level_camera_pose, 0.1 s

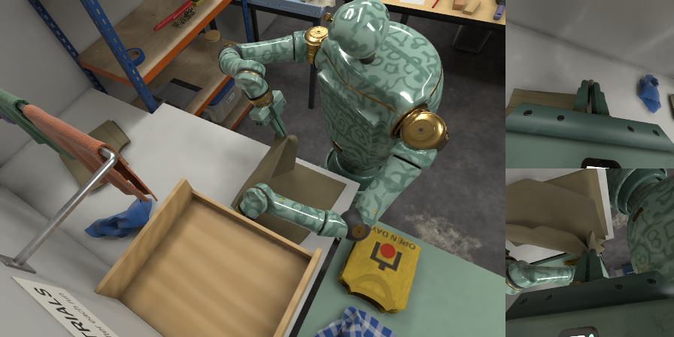R 0 734 582, 36 89 -27, 61 -1 79, 3. L -221 875 265, -69 53 -49, -69 -29 66, 8. Base. Camera 999, -11 85 52, 99 12 0
R500683395536589473561499579003 L445719316431553451431471566008 B500500500

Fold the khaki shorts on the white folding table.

R500683395536589473561499579002 L445719316431553451431471566007 B497509496
